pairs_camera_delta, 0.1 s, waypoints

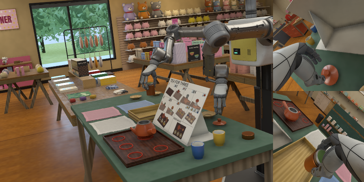R 94 -29 1940, 10 97 22, -79 21 -57, 51, tips 13 16 134, 25 82 135, 7 85 136, -11 78 131. L 464 110 1636, 11 97 20, 35 -23 91, 44, tips 14 -20 134, 26 -81 135, 7 -81 135, -11 -43 72. Base. Camera 593, -11 -97 -21

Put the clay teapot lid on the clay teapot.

R: position x=+0 y=-1 z=+0 rotation rx=+0.1 ry=+0.2 rz=-0.3 grip=-15 thumb thumb_x=+0 thumb_y=+21 thumb_z=-4 index index_x=-2 index_y=-13 index_z=-2 middle middle_x=+0 middle_y=-8 middle_z=-1 ring ring_x=+0 ring_y=+0 ring_z=+0 | L: position x=+1 y=+6 z=+1 grip=+1 thumb thumb_x=+0 thumb_y=+0 thumb_z=+0 index index_x=+0 index_y=+0 index_z=+0 middle middle_x=+0 middle_y=-1 middle_z=+0 ring ring_x=+0 ring_y=+0 ring_z=-1 | base forward=+0 left=+0 turn_left=+0.0
